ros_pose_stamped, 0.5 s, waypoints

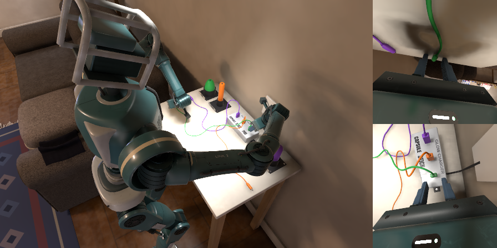R 592 -60 89, 0 45 -89, 100 1 1, 34. L 366 347 15, 8 72 -69, -99 11 0, 34. Base. Camera -36 -588 995, 30 59 -75, 88 -47 -2
right_pose: {position: {x: 0.5916, y: -0.0596, z: 0.0886}, orientation: {x: -0.684, y: -0.691, z: -0.166, w: 0.164}}
right_gripper: {position: 0.0338}
left_pose: {position: {x: 0.3661, y: 0.3474, z: 0.0155}, orientation: {x: -0.613, y: 0.684, z: 0.264, w: 0.295}}
left_gripper: {position: 0.0338}
base: {forward: 0.0000, left: 0.0000, turn_left: 0.000}

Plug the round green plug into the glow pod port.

right_pose: {position: {x: 0.5916, y: -0.0623, z: 0.0915}, orientation: {x: -0.687, y: -0.695, z: -0.151, w: 0.150}}
left_pose: {position: {x: 0.3664, y: 0.3470, z: 0.0137}, orientation: {x: -0.613, y: 0.685, z: 0.262, w: 0.294}}
left_gripper: {position: 0.0000}
base: {forward: -0.0004, left: 0.0001, turn_left: 0.000}
